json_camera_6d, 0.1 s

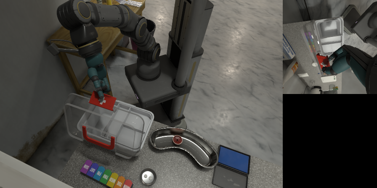R -102 6 515, 30 91 -27, 16 24 96, 14, tips 13 19 105, 13 54 106, 5 37 62. Camera 699, -1 -59 -80
{"arm": {"position": [-0.102, 0.006, 0.515], "rotation": [-0.941, 0.331, 0.071, 0.155, 0.236, 0.959], "gripper": 0.014, "thumb": [0.013, 0.019, 0.105], "index": [0.013, 0.054, 0.106], "middle": [0.005, 0.037, 0.062]}}

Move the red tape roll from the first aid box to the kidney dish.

{"arm": {"position": [-0.102, 0.008, 0.514], "rotation": [-0.941, 0.331, 0.070, 0.155, 0.238, 0.959], "gripper": 0.006, "thumb": [0.013, 0.024, 0.105], "index": [0.014, 0.046, 0.106], "middle": [0.005, 0.037, 0.062]}}
